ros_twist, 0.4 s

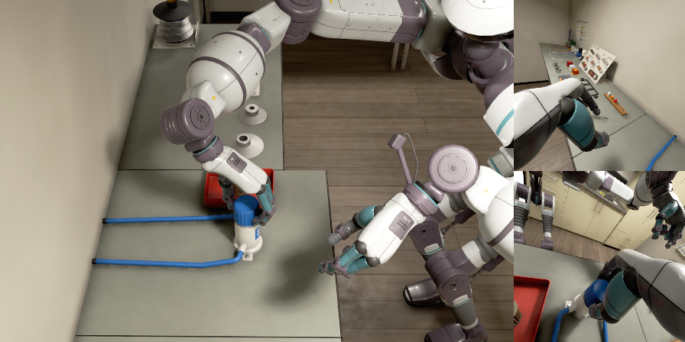R 754 178 122, 0 -1 -100, -79 61 -1, 48, tips 22 23 153, 30 92 154, 6 91 154. L 645 425 248, 61 -34 -72, -49 -87 0, 27, tips 21 -26 153, 22 -91 155, 9 -54 93. Camera 898 1057 1114, -13 -70 -70, -98 20 -1

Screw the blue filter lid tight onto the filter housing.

right_twist: {linear: {x: -0.001, y: -0.002, z: 0.002}, angular: {x: 0.00, y: 0.01, z: -1.75}}
right_gripper: {position: 0.033}
right_thumb: {thumb_x: -0.002, thumb_y: 0.000, thumb_z: 0.002}
right_index: {index_x: 0.000, index_y: 0.000, index_z: 0.000}
right_middle: {middle_x: 0.000, middle_y: 0.000, middle_z: 0.000}
left_twist: {linear: {x: 0.000, y: 0.000, z: 0.000}, angular: {x: 0.00, y: 0.00, z: 0.00}}
left_gripper: {position: 0.026}
left_thumb: {thumb_x: 0.000, thumb_y: 0.000, thumb_z: 0.000}
left_index: {index_x: 0.000, index_y: 0.000, index_z: 0.000}
left_middle: {middle_x: 0.000, middle_y: 0.000, middle_z: 0.000}
